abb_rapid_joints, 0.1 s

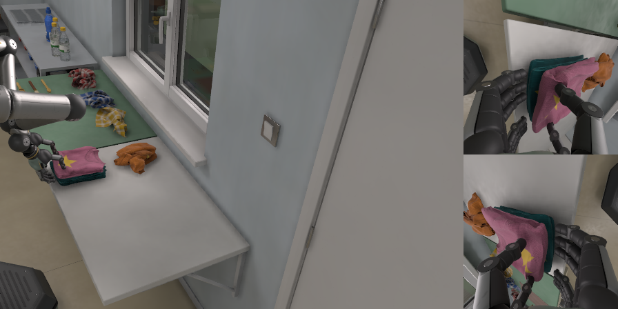R joints 72 -8 -128 108 -82 -58 41, 366 19 833, 55 5 -83, -83 4 -55, 47, tips 0 -34 145, 23 32 147, 0 31 147, -23 32 147. L joints 71 40 -139 126 9 -69 -65, 374 138 833, 55 -11 -83, 83 -5 55, 47, tips 0 33 145, 23 -32 147, 0 -32 147, -23 -31 147. Torso joints 835. Base. Camera -96 -1586 2049, 56 62 -55, 79 -60 12
T_ROB_R: MoveAbsJ [72.3,-8.2,-128.0,108.2,-81.7,-57.8,41.3], vmax, fine, tool0;
T_ROB_R: g_MoveTo 47.3;
T_ROB_R: Set_thumb [0.0,-33.7,144.8];
T_ROB_R: Set_index [23.0,31.8,146.6];
T_ROB_R: Set_middle [0.0,31.3,146.5];
T_ROB_R: Set_ring [-23.0,31.8,146.5];
T_ROB_L: MoveAbsJ [70.8,39.8,-139.3,126.4,8.6,-68.9,-65.2], vmax, fine, tool0;
T_ROB_L: g_MoveTo 47.1;
T_ROB_L: Set_thumb [0.0,33.1,145.2];
T_ROB_L: Set_index [23.0,-31.8,146.7];
T_ROB_L: Set_middle [0.0,-31.7,146.6];
T_ROB_L: Set_ring [-23.0,-31.4,146.7];
Set_torso [834.9];
Set_base [0.0,0.0,0.0];

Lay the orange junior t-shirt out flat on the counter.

T_ROB_R: MoveAbsJ [75.5,-8.1,-127.3,111.0,-80.4,-53.9,41.4], vmax, fine, tool0;
T_ROB_R: g_MoveTo 47.5;
T_ROB_R: Set_thumb [0.0,-34.0,144.5];
T_ROB_R: Set_index [23.0,32.1,146.6];
T_ROB_R: Set_middle [0.0,31.3,146.6];
T_ROB_R: Set_ring [-23.0,32.2,146.5];
T_ROB_L: MoveAbsJ [64.2,46.0,-125.1,128.9,-8.7,-69.2,-60.1], vmax, fine, tool0;
T_ROB_L: g_MoveTo 47.7;
T_ROB_L: Set_thumb [0.0,33.7,145.2];
T_ROB_L: Set_index [23.0,-31.9,146.6];
T_ROB_L: Set_middle [0.0,-32.1,147.1];
T_ROB_L: Set_ring [-23.0,-32.1,146.6];
